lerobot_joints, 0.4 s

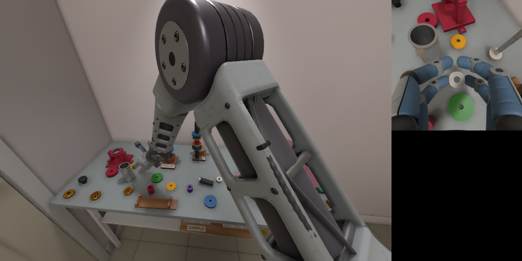R joints -43 39 110 -48 -16 116, 771 507 867, 34 59 -73, 91 -40 10, 5, tips 19 -13 143, 18 8 142, -18 19 146, -18 -19 146. Torso joints 366. Base. Camera 317 198 1360, 85 8 -52, 9 -100 0
{"j1.pos": -42.8, "j2.pos": 39.0, "j3.pos": 109.7, "j4.pos": -48.1, "j5.pos": -15.7, "j6.pos": 115.8, "grip.pos": 4, "thumb_x.pos": 18.5, "thumb_y.pos": -12.7, "thumb_z.pos": 143.4, "index_x.pos": 18.4, "index_y.pos": 8.1, "index_z.pos": 142.1, "middle_x.pos": -18.4, "middle_y.pos": 19.1, "middle_z.pos": 145.9, "ring_x.pos": -18.4, "ring_y.pos": -19.3, "ring_z.pos": 145.9, "t1.pos": 365.6, "forward.pos": 0.0, "left.pos": 0.0, "turn_left.pos": 0.0}

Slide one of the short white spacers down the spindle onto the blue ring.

{"j1.pos": -41.8, "j2.pos": 31.4, "j3.pos": 108.7, "j4.pos": -24.4, "j5.pos": -4.5, "j6.pos": 100.8, "grip.pos": 4, "thumb_x.pos": 18.5, "thumb_y.pos": -13.5, "thumb_z.pos": 144.0, "index_x.pos": 18.4, "index_y.pos": 7.8, "index_z.pos": 141.9, "middle_x.pos": -18.4, "middle_y.pos": 7.4, "middle_z.pos": 142.1, "ring_x.pos": -18.4, "ring_y.pos": -7.6, "ring_z.pos": 142.2, "t1.pos": 365.6, "forward.pos": -0.1, "left.pos": 0.0, "turn_left.pos": 0.0}
